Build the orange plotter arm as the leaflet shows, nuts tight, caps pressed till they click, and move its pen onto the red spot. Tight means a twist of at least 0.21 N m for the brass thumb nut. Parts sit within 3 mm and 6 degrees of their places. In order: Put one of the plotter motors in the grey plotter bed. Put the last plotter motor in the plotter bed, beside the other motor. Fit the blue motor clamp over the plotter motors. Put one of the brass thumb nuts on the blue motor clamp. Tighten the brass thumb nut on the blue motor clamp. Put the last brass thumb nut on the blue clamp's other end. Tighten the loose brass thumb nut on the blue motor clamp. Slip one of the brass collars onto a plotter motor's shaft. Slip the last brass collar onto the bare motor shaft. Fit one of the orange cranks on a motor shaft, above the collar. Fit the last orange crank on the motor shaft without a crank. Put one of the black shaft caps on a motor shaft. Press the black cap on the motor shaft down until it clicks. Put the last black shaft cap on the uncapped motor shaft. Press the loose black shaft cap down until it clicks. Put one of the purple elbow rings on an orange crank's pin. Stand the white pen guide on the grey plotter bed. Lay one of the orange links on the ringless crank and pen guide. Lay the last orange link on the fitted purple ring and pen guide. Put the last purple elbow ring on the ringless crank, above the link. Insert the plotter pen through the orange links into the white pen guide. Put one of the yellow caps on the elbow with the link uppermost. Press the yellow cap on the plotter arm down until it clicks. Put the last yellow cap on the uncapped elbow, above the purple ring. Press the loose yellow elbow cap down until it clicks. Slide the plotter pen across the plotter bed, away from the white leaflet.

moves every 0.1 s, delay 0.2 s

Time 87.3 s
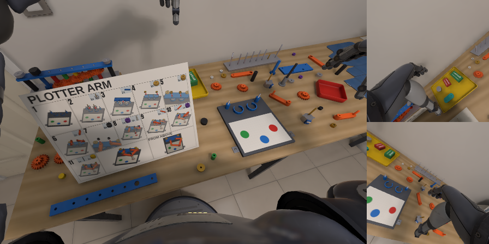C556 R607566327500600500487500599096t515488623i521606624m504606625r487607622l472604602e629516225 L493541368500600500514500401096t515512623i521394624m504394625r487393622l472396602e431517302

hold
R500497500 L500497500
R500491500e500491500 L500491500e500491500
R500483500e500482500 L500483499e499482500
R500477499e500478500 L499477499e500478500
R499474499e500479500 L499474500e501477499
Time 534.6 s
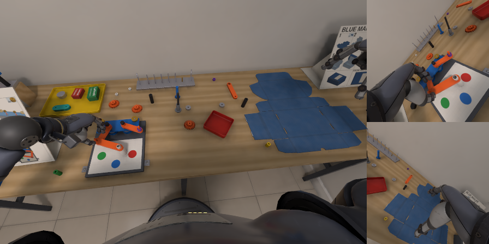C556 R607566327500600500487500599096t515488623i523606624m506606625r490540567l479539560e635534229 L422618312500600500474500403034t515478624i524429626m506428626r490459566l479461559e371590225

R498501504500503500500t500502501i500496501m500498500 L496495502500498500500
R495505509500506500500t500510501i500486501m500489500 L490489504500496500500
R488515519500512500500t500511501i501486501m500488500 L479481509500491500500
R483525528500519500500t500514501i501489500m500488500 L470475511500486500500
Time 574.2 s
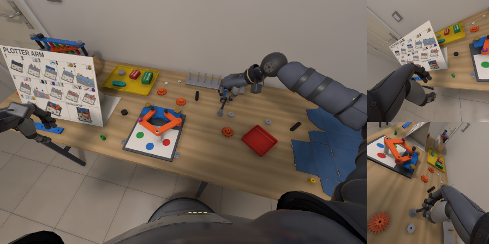C556 R546620359500600500413500549003t515535625i524553626m506552626r490540566l479539559e619573289 L401593302500600500531500405034t515478625i524429626m506428626r490459566l479461559e367581220

Ri499495498m500495498r500500497
Rt500507498r500500497l501501498
Rl501500498
Rr500500497l500500498
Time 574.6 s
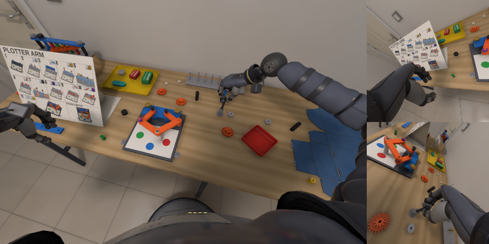C556 R546620359500600500413500549001t516537624i524554625m507553625r490540563l479539556e619573289 L401593302500600500531500405034t515478625i524429626m506428626r490459566l479461559e367581220

R500496500i499496499l500500498
R500489500r500501497l500500498
R500478500
R500466500r500501498l500501498
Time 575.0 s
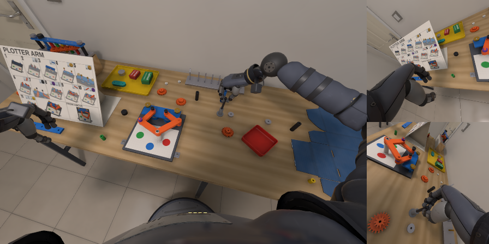C556 R546620359500600500413500549001t516537624i524554625m507552625r490540560l479539554e619573289 L401593302500600500531500405034t515478625i524429626m506428626r490459566l479461559e367581220

R498457499e501485505
R494451497500499500500e498483509
R486451494500496500500r499501499l500501499e494485513
R476455490499494500500
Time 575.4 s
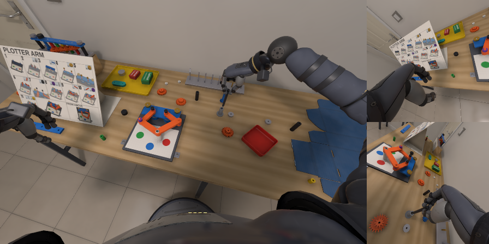C556 R545605359500600500413500549001t516537624i524554625m507552625r490541557l479540552e619568290 L401593302500600500531500405034t515478625i524429626m506428626r490459566l479461559e367581220

R466465486499491500500
R458478483500489500500
R452489480500488500500
R449496478500486500500
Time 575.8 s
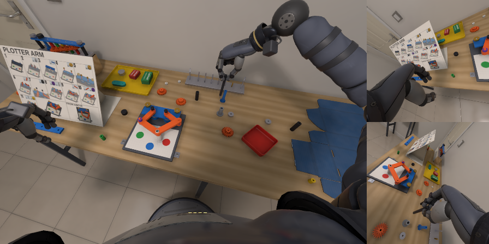C556 R535586355500600500409500541001t516537624i524554625m507552625r490542556l478541551e614563298 L401593302500600500531500405034t515478625i524429626m506428626r490459566l479461559e367581220

R447499478500486500500
R446500477500486500500e465501524
R446500477500486500500e463498523
R447500477500486501500
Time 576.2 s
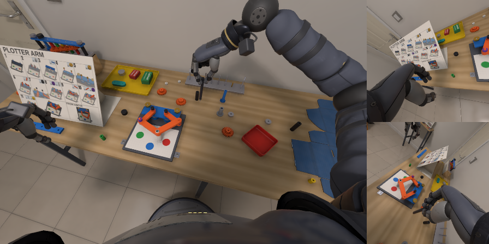C556 R513583346500600500402500522001t516537624i524554625m507552625r490542556l478541551e602564308 L401593302500600500531500405034t515478625i524429626m506428626r490459566l479461559e367581220

R449504478500487501500
R451510479500488500500
R457517482500489500500
R467522486500491501500
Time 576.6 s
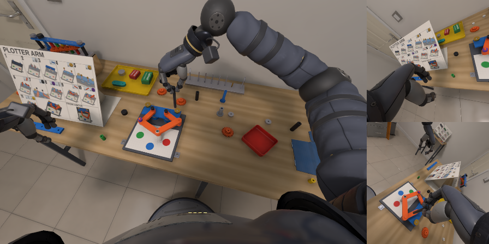C556 R489584335500600500400500500001t516537624i524554625m507552625r490542556l478541551e584564318 L402593302500600500531500405034t515478625i524429626m506428626r490459566l479461559e367581220

R480520490500494501500
R491513496
R498506499
R500502499
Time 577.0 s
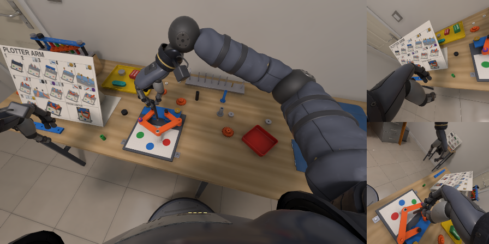C556 R474592329501600500401501486001t516537624i524554625m507552625r490542556l478541551e572569321 L402593302500600500531500405034t515478625i524429626m506428626r490459566l479461559e367581220

hold
hold
hold
hold
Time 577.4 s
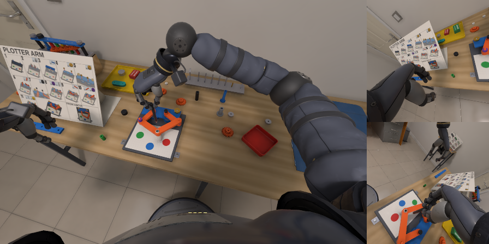C556 R473594329500600500401500486001t516537624i524554625m507552625r490542556l478541551e571570321 L402593302500600500531500405034t515478625i524429626m506428626r490459566l479461559e367581220

R501500497
R501501492500500501500
R502503488
R503504486500500501500
R503506489
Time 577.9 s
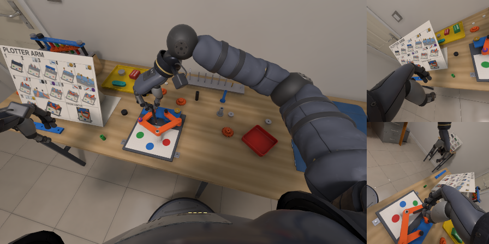C556 R474594326499600500401499486001t516537624i524554625m507552625r490542556l478541551e572571320 L402593302500600500531500405034t515478625i524429626m506428626r490459566l479461559e367581220

R502507493
R500507497
R500506499
R500504500
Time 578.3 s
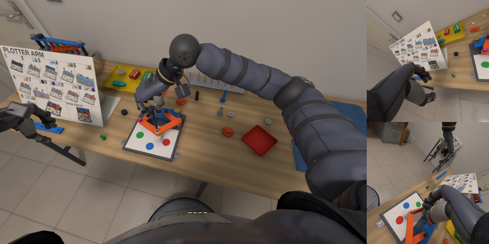C556 R475597322499600500401499486001t516537624i524554625m507552625r490542556l478541551e574573319 L401593302500600500531500405034t515478625i524429626m506428626r490459566l479461559e367581220

R500503500
R500504500
R500504500
R500504500
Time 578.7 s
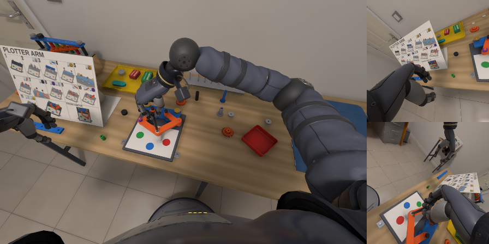C556 R474599322499600500401499486001t516537624i524554625m507552625r490542556l478541551e574574319 L401593302500600500531500405034t515478625i524429626m506428626r490459566l479461559e367581220

R501504500
R501504500
R500504500
hold
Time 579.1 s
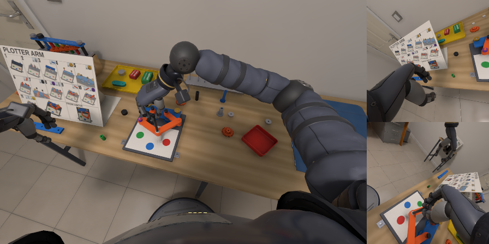C556 R475601322499600500401499486001t516537624i524554625m507552625r490542556l478541551e574575318 L402593302500600500531500405034t515478625i524429626m506428626r490459566l479461559e367581220

R500501500
hold
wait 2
R500501500
R500504500
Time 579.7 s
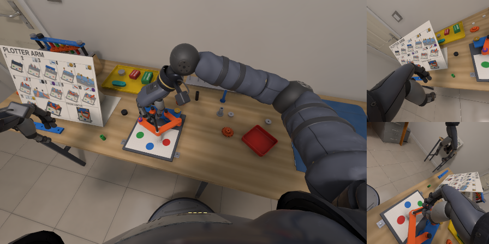C556 R475602322499600500401499486001t516537624i524554625m507552625r490542556l478541551e574576318 L401593302500600500531500405034t515478625i524429626m506428626r490459566l479461559e367581220

R500508500
R501511500
R501514500
R500517500e503506497
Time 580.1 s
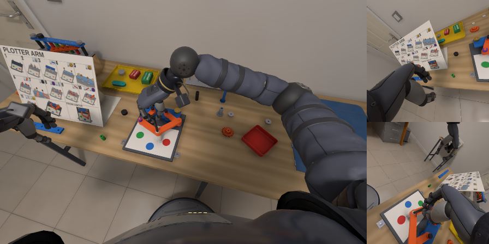C556 R475604322499600500401499486001t516537624i524554625m507552625r490542556l478541551e575577318 L402593302500600500531500405034t515478625i524429626m506428626r490459566l479461559e367581220

R500519500e503506497
R500519500
R500517500
R500514500
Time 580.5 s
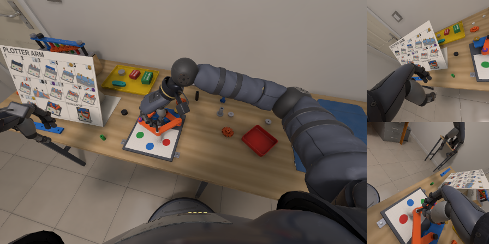C556 R475611322499600500401499486001t516537624i524554625m507552625r490542556l478541551e576579316 L402593302500600500531500405034t515478625i524429626m506428626r490459566l479461559e367581220

R500510499
R500505500
hold
hold
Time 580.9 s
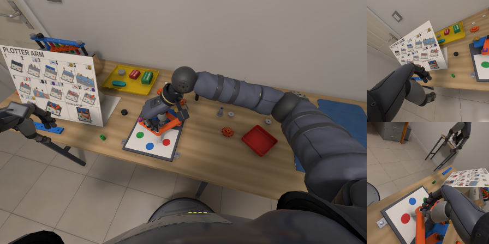C556 R475617322499600500401499486001t516537624i524554625m507552625r490542556l478541551e576582315 L401593302500600500531500405034t515478625i524429626m506428626r490459566l479461559e367581220

hold
Rt501506498i499497499m499498499r500501500
Rt500502500i500499500m500499500
Rt500499500i500501500m500501500r500499500
Rt500498500i500502500m501502500r500499500
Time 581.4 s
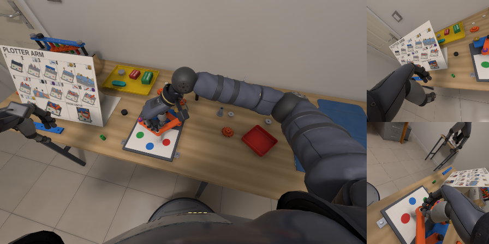C556 R475618322499600500401499486001t516537624i524554625m506552625r490542556l478541551e576583315 L401593302500600500531500405034t515478625i524429626m506428626r490459566l479461559e367581220

Rt500497500i500503500m500503500
Rt500496500i500504500m500504500
Rt500488500i500513500m500515500r500500503l500499501
Rt500491500m500514500r500499503l500498505
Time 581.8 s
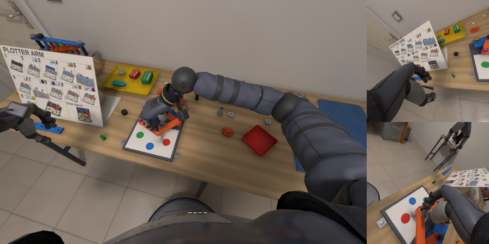C556 R475618322499600500401499486007t516534624i524557626m507555625r490542556l478541551e576583315 L402593302500600500531500405034t515478625i524429626m506428626r490459566l479461559e367581220

Rr500499507l500499504
Rl501499506
hold
Rr500500502l501499504
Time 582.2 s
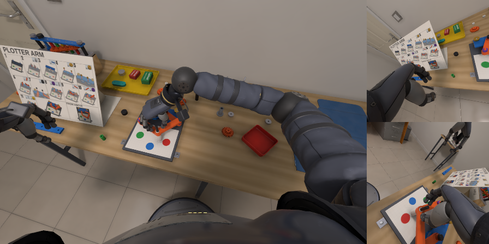C556 R475618322499600500401499486029t516525624i524569626m507569625r490540561l478540555e576583315 L402593302500600500531500405034t515478625i524429626m506428626r490459566l479461559e367581220

Rr500500502l500500502
R500497499r500500502
R500493499
R500485500
R500479500500500499500
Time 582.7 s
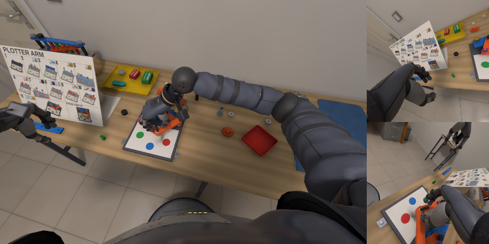C556 R475617322499600500401499486030t516524624i524569626m507570625r490540565l478539559e576582315 L402593302500600500531500405034t515478625i524429626m506428626r490459566l479461559e367581220

R500481500
R500486500500500499500
R500493500
R500498500
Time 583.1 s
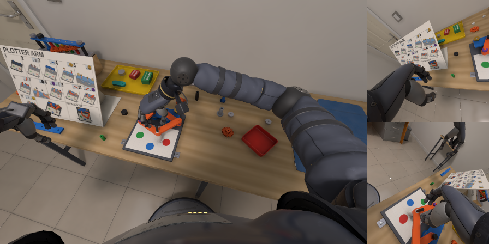C556 R475610322499600500401499486030t516524624i524569626m507570625r490540566l478539559e575579317 L402593302500600500531500405034t515478625i524429626m506428626r490459566l479461559e367581220

hold
hold
hold
Re498506498
Re494518494
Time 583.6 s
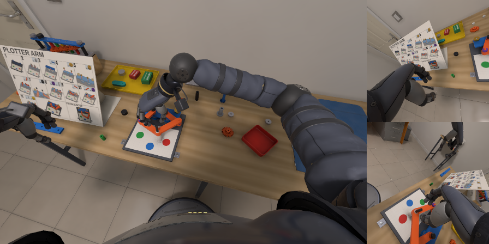C556 R475608322500600500401500486030t516524624i524569626m507570625r490540566l478539559e574578317 L402593302500600500531500405034t515478625i524429626m506428626r490459566l479461559e367581220

Re489528490
Re487529489
Re485528488
Re484525488
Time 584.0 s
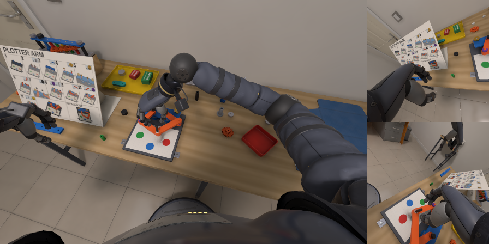C556 R475608322500600500401500486030t516524624i524569626m507570625r490540566l478539559e572585315 L401593302500600500531500405034t515478625i524429626m506428626r490459566l479461559e367581220

Re489515492
hold
hold
R505496500500501500500 L496499503t500499500i500501500m500501500
